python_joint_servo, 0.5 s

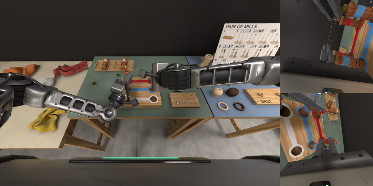R joints 80 39 -100 129 24 -70 5, 449 -53 156, 71 27 -65, 66 4 75, 16. L joints 66 35 -119 120 -51 -81 23, 448 50 157, 93 -35 8, 9 1 -100, 0. Torso joints 477. Base. Head 0 55. Camera 112 0 489, 57 0 -82, 0 -100 0
right.servo_j([1.396, 0.683, -1.745, 2.251, 0.414, -1.230, 0.085])
right.gripper.move(0.016)
left.servo_j([1.157, 0.620, -2.079, 2.086, -0.887, -1.407, 0.399])
left.gripper.move(0.000)
torso.move(0.477)
base.move(0.000, 0.000, 0.000)
head.move(0.000, 0.959)

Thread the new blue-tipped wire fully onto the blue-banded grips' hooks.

right.servo_j([1.117, 0.660, -1.971, 2.151, -0.746, -1.365, 0.322])
left.servo_j([1.158, 0.620, -2.078, 2.088, -0.885, -1.407, 0.397])
torso.move(0.476)
